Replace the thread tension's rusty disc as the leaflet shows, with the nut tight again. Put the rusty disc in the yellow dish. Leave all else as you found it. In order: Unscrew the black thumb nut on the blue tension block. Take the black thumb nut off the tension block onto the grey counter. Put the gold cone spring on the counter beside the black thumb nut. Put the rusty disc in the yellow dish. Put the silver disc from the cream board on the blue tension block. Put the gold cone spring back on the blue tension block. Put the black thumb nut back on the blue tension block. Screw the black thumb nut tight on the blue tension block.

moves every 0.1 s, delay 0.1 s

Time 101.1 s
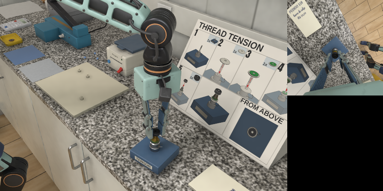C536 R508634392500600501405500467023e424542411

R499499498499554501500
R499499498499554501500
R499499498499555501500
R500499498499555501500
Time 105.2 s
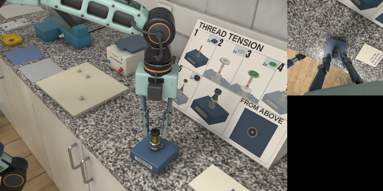C536 R507633392500600500600500505035e422543398

R500500500500447500500
R500500500501445500500
R500500500501446500500
R500500500500450500500
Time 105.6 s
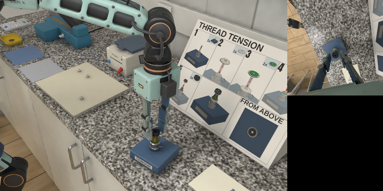C536 R507633392500600500573500569035e422544396

R500500501500468500500
hold
hold
hold
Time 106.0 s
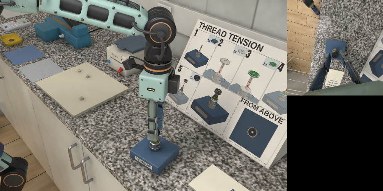C536 R507633392500600500532500595035e422545394

R500500500500505500480
R500500500500512500500
R500500500500529500500
R500500500500545500500
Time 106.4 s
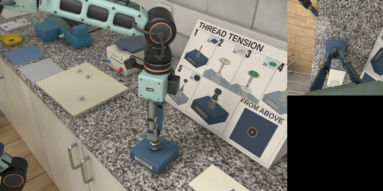C536 R507633392500600500540500591026e422545394

R500500499499552500500
R500500499499554500500
R500501499499554500500
R500501499499555500500
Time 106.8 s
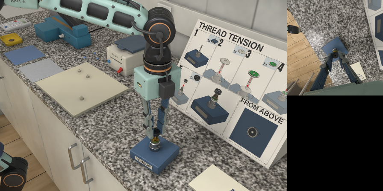C536 R507633392500600500591500542023e422543397

R500501499499553500500
R500501499499554500500
R500501499499553500500
R500501499499554500500
